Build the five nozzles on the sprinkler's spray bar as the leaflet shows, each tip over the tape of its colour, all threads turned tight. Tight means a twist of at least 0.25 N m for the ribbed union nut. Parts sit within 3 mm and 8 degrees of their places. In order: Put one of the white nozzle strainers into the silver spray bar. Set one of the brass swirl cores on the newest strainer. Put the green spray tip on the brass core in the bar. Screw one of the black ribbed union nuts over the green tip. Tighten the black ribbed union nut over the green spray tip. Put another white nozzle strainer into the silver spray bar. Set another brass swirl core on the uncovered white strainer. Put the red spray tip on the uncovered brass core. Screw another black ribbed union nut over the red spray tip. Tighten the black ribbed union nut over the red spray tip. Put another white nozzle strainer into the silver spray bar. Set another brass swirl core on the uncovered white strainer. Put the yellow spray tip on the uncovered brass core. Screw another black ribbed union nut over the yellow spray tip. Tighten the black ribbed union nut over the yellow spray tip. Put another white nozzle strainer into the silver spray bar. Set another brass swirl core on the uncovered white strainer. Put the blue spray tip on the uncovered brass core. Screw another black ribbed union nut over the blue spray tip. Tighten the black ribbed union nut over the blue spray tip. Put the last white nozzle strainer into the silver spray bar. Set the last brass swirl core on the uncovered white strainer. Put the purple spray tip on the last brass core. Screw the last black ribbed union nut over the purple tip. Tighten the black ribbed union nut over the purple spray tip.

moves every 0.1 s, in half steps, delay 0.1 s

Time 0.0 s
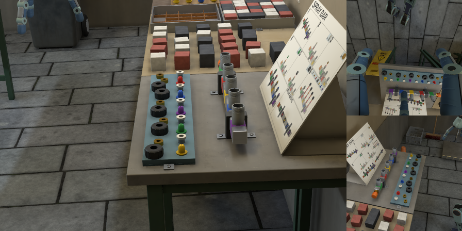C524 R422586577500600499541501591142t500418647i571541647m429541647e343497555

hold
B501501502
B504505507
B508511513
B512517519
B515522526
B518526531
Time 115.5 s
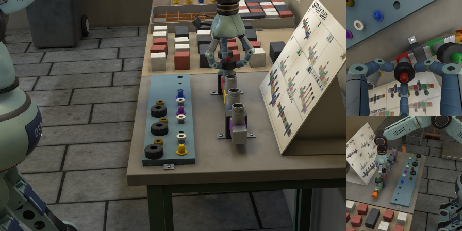C524 R533638628500600500575500566047t500469633i527515632m473516633e456538614

R500500500500394500500
R500500500498392499500
R500500500498394499500
R500500500500392500500
R500500500500392500500
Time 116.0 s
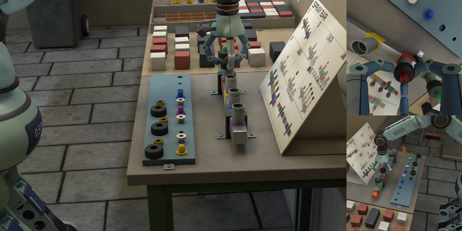C524 R533638628500600500484500599047t500469633i527515632m473516633e456538614

R500500500501394498500
R500500500501392498500
R500500500498394499500
R500500500498392499500
R500500500500400500500
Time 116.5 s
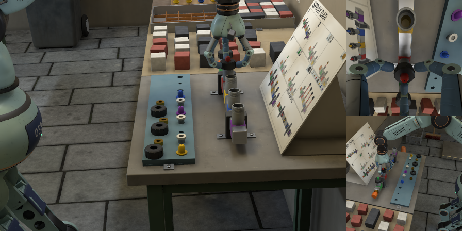C524 R533638628500600500408500539047t500469633i527515632m473516633e456538614

R500500500500438500500
R500500500500478500500
hold
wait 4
R500502500
hold
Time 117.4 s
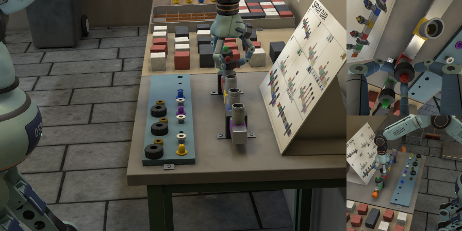C524 R533638628500600500400500502047t500469633i527515632m473516633e456538614

hold
hold
R500500500500504500500t500504500i496498500m504498500
R500500500500514500500
R500500500500550500500i496498500m504497500
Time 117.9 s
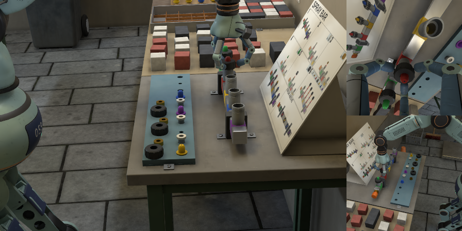C524 R533638628500600500400500504043t500471633i525515632m474515633e456538614

R500500500500590500500t500506500i496498500m504497500
R500500500500606500500t500503499i497498498m503498498
R500500500500610500500t500507496i490495494m509494494
R500500500500610500500t500511493i485492490m515491490
R500500500502608501500t500512494i484491490m516490490
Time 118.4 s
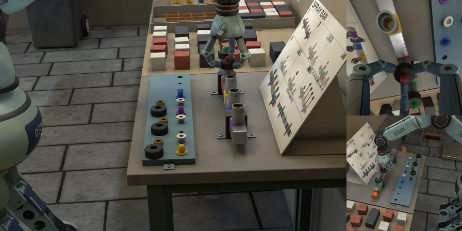C524 R533638628500600500438500579037t500474632i523513632m477514632e456538614

R500498500502612501500
R500498500500610500500
R502498501500612500500
R502498501502610501500t500511494
R500498500502610501500
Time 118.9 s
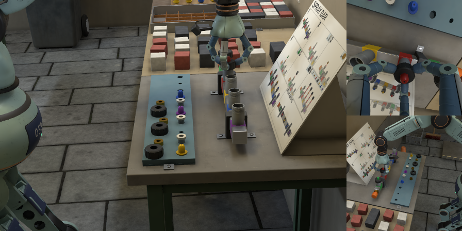C524 R533638628500600499537501593037t500474632i523513632m478514632e456538614

R500498500502612501500
R502498501502612501500
R502498501502608501500
R500498500500610500500
R500498500500610500500
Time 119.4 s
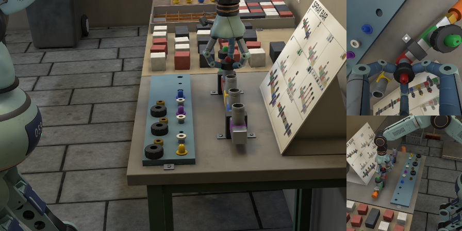C524 R533639628499600500599501516037t500474632i523513632m477513632e456538614

R500498500501612498500
R500498500501610498500
R500498500502610501500
R500498500502612501500
R500498500500612500500
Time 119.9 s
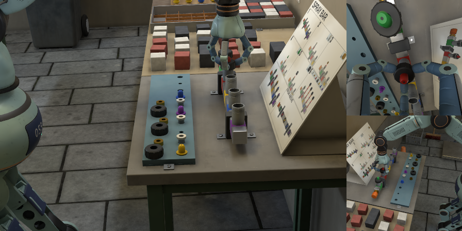C524 R533639628499600500563501422037t500474632i523513632m477513632e456538614

R500498500500610500500
R500498500500608500500
R500498500500610500500
R500498500500612500500
R500498500500610500500
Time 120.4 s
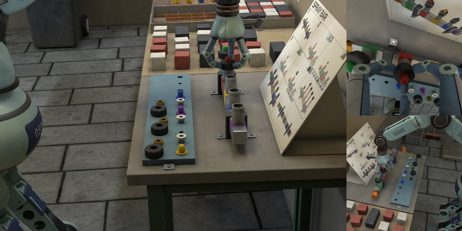C524 R533639628500600500465500406037t500474632i523513632m477513632e456538614

R500498500500610500500
R500498500500600500500
R500498500500564500500
R500498500500522500500t500512493i484493491m515491491
R500498500500504500500
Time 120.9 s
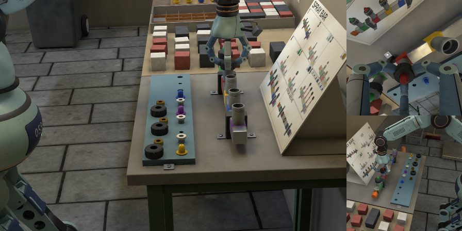C524 R533639628500600500408500460037t500474632i523513632m477513632e456538614

hold
Rt500509495i488494493m512493493
R500498500500492500500t500503498i496498498m504497498
R500498500500484500500t500499500i501500500m499500500
R500498500500478500500t500496500i503501500m498502500
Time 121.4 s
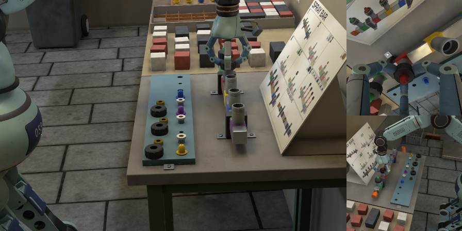C524 R533639628500600500410500457038t500473632i523514632m476513632e456538614

R500500500500468500500t500495500i504501500m497503500
R500500500500438500500t500497500i503501500m498502500
R500500500500410500500t500498500
R500500500498396499500
R500500500498394499500m499500500
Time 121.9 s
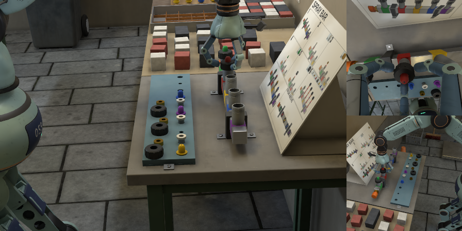C524 R533638628500600500447500415046t500469632i527515632m473516632e456538614

R500500500500394500500
R500500500500394500500
R500500500500392500500
R500500500500392500500
R500500500500392500500
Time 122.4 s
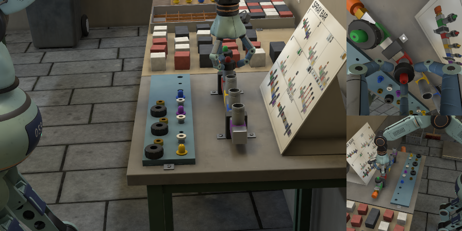C524 R533638628500600500544500410047t500468632i527515632m473516633e456538614

R500500500500392500500
R500500500500394500500
R500500500500394500500
R500500500500392500500
R500500500500394500500
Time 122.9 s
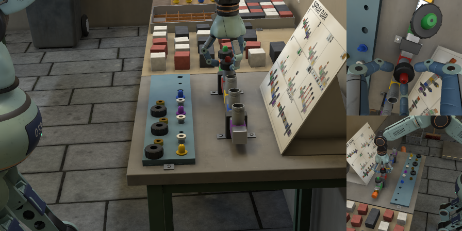C524 R533639628500600500600500490047t500468632i527515632m473516633e456538614

R500500500500394500500
R500500500501394498500
R500500500499390498500
R500500500498392499500
R500500500500394500500
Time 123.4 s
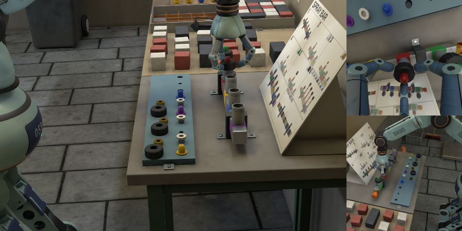C524 R533638628500600500560500580047t500468632i527515632m473516633e456538614

R500500500500394500500
R500500500498392499500
R500500500498394499500
R500500500500392500500
R500500500500392500500
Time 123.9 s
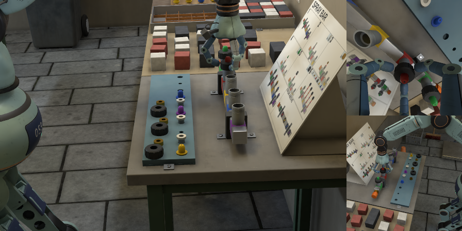C524 R533639628500600500464500593047t500468632i527515632m473516633e456538614

R500500500501394498500
R500500500501394498500
R500500500498394499500
R500500500498400499500
R500500500500436500500
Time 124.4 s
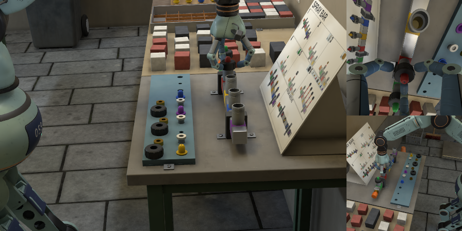C524 R533639628500600500402500520047t500468632i527515632m473516633e456538614

hold
hold
hold
R500500500500504500500t500504500i496498500m504498500
R500500500500514500500
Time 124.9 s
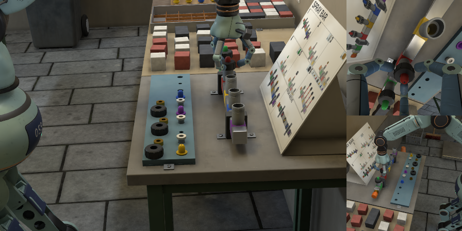C524 R533639628500600500400500502047t500468632i527515632m473516633e456538614

R500500500500552500500i496498500m504498500
R500500500500590500500t500506500i499499500m504498500
R500500500500606500500t500503500i497499499m503498499
R500500500500610500500t500507497i490495495m509494495
R500500500502612501500t500511494i484492491m514490490
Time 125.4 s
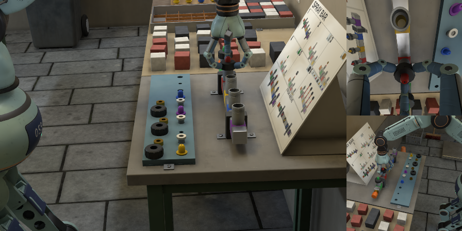C524 R533639628500600500423500564039t500473633i524513633m476515633e456538614

R500500500502612501500t500512493i483491490m516489489
R500500500500610500500m515490490
R502500501499610502500
R502500501502610501500
R502500501502612501500
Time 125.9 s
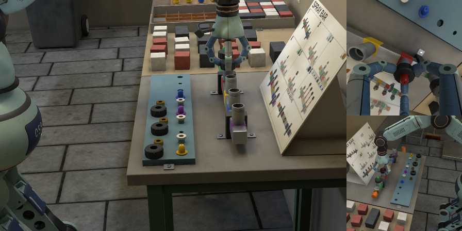C524 R533639628500600500517500598037t500474632i523513632m477514632e456538614

R502498501502610501500
R502498501500610500500
R502500501500610500500
R502500501502610501500
R502498501502610501500
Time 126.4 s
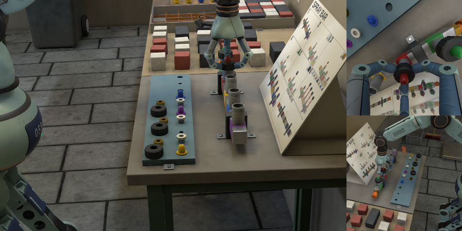C524 R533639628500600500594500535037t500474632i523512632m478514632e456538614

R502500501500612500500i483494491
R501500498500612500500i482498491m512486491
R500500500500480500500
R500500500500434500500i481500491m510484491
hold
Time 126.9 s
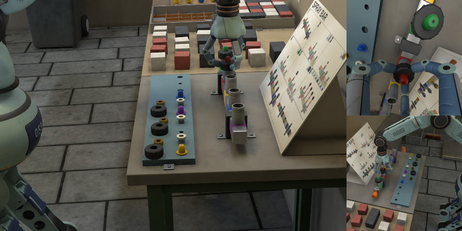C524 R533639629499600500600501492036t500474632i522512632m476513632e456538614

Ri486494492m515490491
hold
R501500498500504500500i486494491m516489490
R501500498500520500500
R501500498500534500500
R501500498500534500500
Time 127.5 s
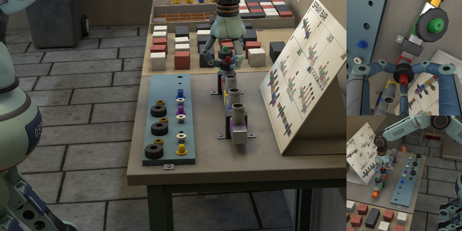C524 R533639629499600500599501487036t500474632i521512632m476514632e456539614

R501500498502526501500
R500500500502514501500t500512493i482497491
R500500500
Ri481499490m512485491
hold
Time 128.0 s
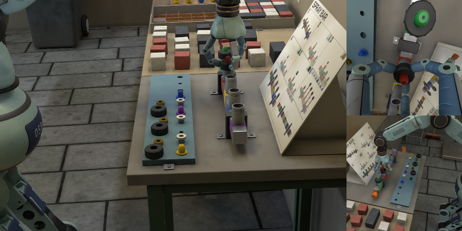C524 R533639628499600500595501470036t500474632i524510632m479516631e456539614

Rt500509495i487496493m511491494
Rt500503498i495499498m503496498
Rt500499500i501500500m499500500
Rt500497500i502502500m497501500
Rt500496500i503503500m496502500
hold
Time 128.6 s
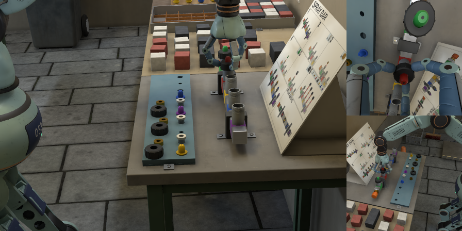C524 R533639628499600500595501469041t500471632i526510632m477517632e456539614

Ri502502500m499500500
Ri501502500m499499500
R500496500i500503501m498498501
R500478500
R496458499500498500500
R478444489500484500500i500501500
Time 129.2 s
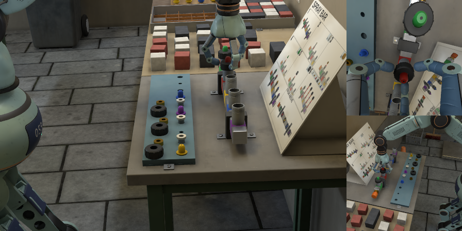C524 R533637628499600500595501469046t500469632i528515633m473517632e456538614

R458438479498466499500
R435456466498444499500
R420484460500428500500
R418502459500420500500
R424514461500420500500
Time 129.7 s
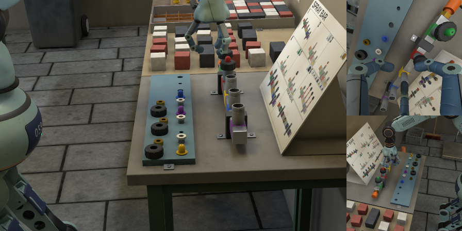C524 R520626622500600500600500508047t500469632i528515633m473516633e443523610

R429532464499420502500
R434550468498420501500
R451570475498424499500
R468582482500434500500
R482572490499458502500
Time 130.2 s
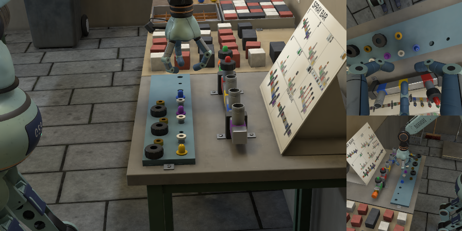C524 R501636613501600500567500574047t500469632i528515633m473516633e436516606

R493550496500480500500
R498524499500494500500
hold
hold
R500500500
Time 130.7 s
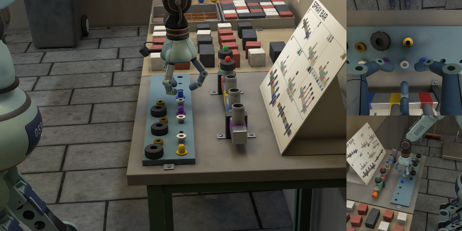C524 R499648611500600500551500586047t500469632i528515633m473516633e441520606

hold
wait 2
R499514502t500504500i495498500m504497500
R499528502
R501532502m504497500
R501530502i499499499m501499499
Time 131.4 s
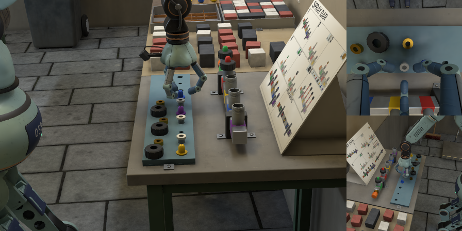C524 R499652612500600500551500586039t500472632i524514633m476514633e443522606

R499526502t500504499i495497498m505497498
R500520500t500503500i498499500m502499500
R500512500t500503499i495497498m505497498
R500508500t500501501i500500501m500500501
Rt500503499i495497498m505497498
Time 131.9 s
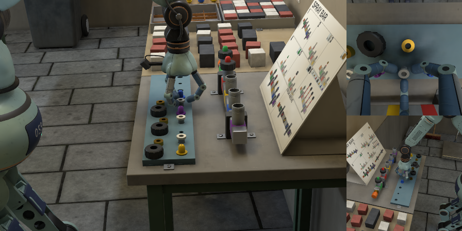C524 R499657612500600500551500586030t500476631i519511631m481511631e446525606

Rt500500501i502501501m498501501
Ri502501501m498501501
hold
Rt500505500i497498501m503498501
Rt500505500
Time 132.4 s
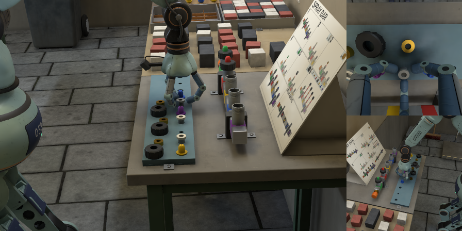C524 R499658612500600500551500586031t500477632i520512632m480512632e447525607

Rt500505500i496498500m504498500
Rt500504500i496498500m504498500
Ri496498500m504498500
Rt500498500i498499500m500499500
Rt500500499i498499498m503498498
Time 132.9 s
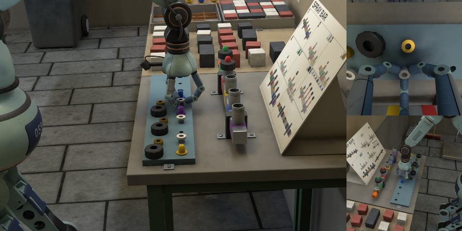C524 R499657612500600500551500586020t500483633i516509633m484509633e447525607

R500500500498500499500t500503497i495497496m505497496
R500498500t500506497i494496495m508496495
R500482500
R500462500t500504498i494497497
R500436500m506497496
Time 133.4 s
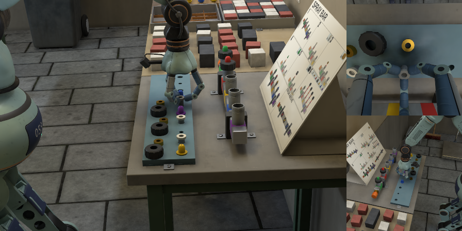C524 R499655612500600499551500586018t500483632i515508632m485508632e446524607

R504418499
R513408498500504500500
R523406494500506500500
R540416491500506500500
R560430487500506500500
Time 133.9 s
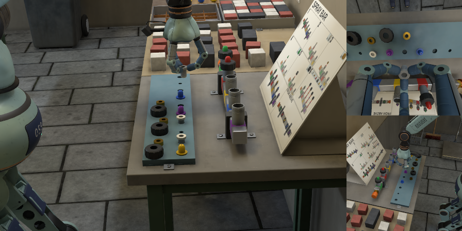C524 R503632611501600499554500584018t500483632i515508632m485508632e435515605

R580452484499508502500
R589476481499508502500
R591494481500506500500
R587502482501504498500
R565508486
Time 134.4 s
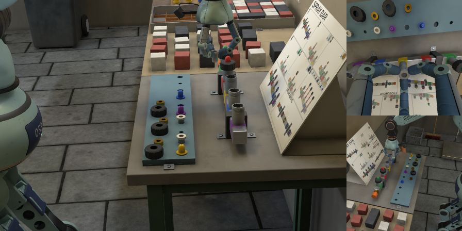C524 R525623606499600499559501581018t500483632i515508632m485508632e444523604

R542510492
R520506496
R504502499
hold
hold
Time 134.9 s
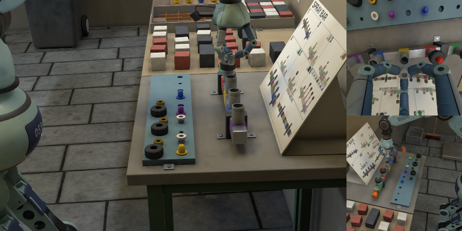C524 R533624605500600500559500581018t500483632i515508632m485508632e451530603

hold
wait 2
R500520500
R500540500
R502546501
R500542500
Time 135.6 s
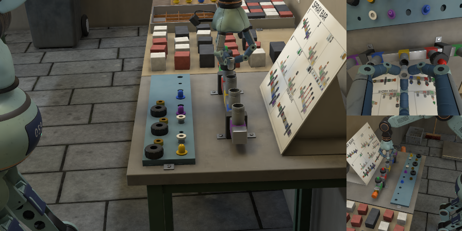C524 R533629605500600499559500581018t500483632i515508632m485508632e452532603

R500534500
R500524500
R500516500
R500512500
hold
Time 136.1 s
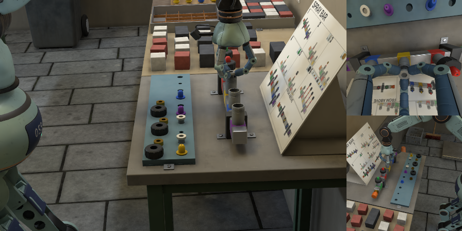C524 R533637605500600499559500581018t500483632i515508632m485508632e455535603

hold
Rt500503498i495497497m504497497
Rt500501499i498499499m501499499
Rt500499500i501501500m499501500
Rt500497500i503502500m498502500
Rt500495500i505503500m496503500
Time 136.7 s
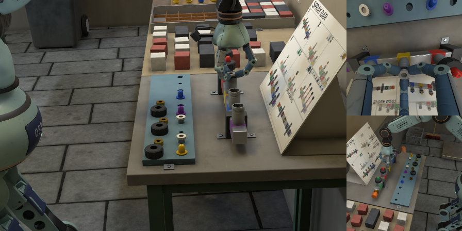C524 R533637605500600500559500581020t500482632i515508632m484509632e455535603

hold
Rt500497500
hold
R500496500t500499501i501501501
R498480499m499500501
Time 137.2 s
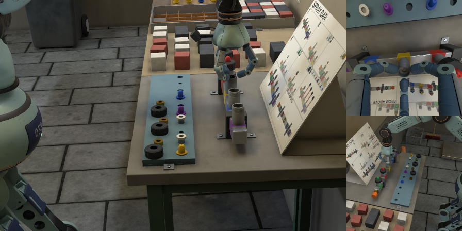C524 R533638605500600499559500581030t500477632i520511632m480511632e455535603

R492462500
R465454506500502500500
R431456513
R409472519500504500500
R398490520499506502500
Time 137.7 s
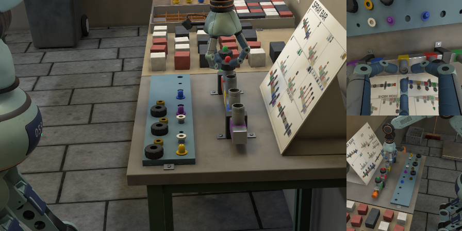C524 R525629606501600499560500580031t500476633i521512633m479511633e447526603

R396504519501506502500
R396512519501508502500
R403526519499508502500
R409544517499506502500
R429564514499506502500
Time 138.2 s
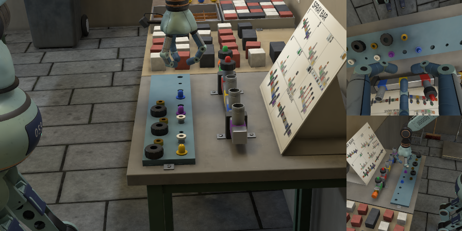C524 R497630611501600500565500576031t500476633i521512633m479511633e430512605

R449574510
R471566506502502501500
R489548501502502501500
R498526499
hold
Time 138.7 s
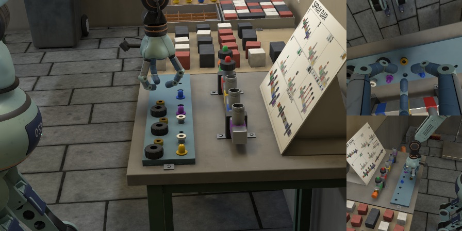C524 R485647614500600500567500574031t500476633i521512633m479511633e433514607

hold
hold
R500500500
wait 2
R500518500
R500536500
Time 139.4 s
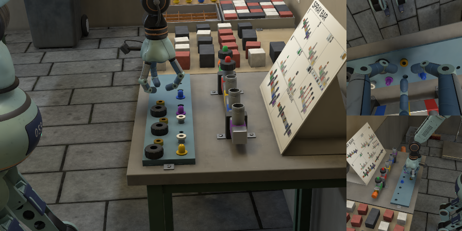C524 R485648614500600500568500574031t500476633i521512633m479511633e434515607

R500540500
R498536499
R498530499
R500524500
R500516500
